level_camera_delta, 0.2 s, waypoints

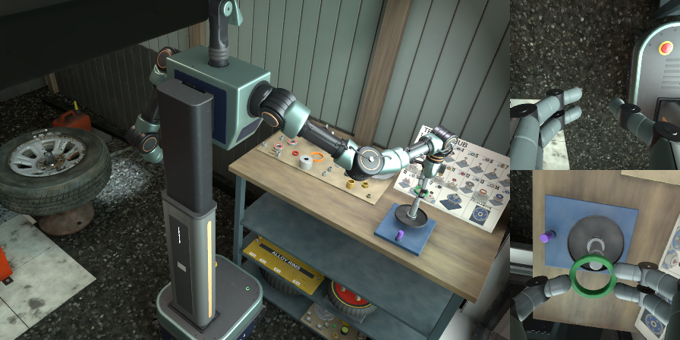R 681 991 1182, 0 100 0, 41 0 91, 41, tips 0 -32 130, 12 26 131, -12 26 131. L -315 1434 1534, -11 99 6, 73 12 -67, 30, tips 0 24 145, 12 -23 147, -12 -23 147. Base. Camera 2028, 4 62 79, 100 -6 0

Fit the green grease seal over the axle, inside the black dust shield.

R499508501500506500485t500514493i500489496m500490496 L500500500500500500501t500500500i500500500m500500500 B500500500
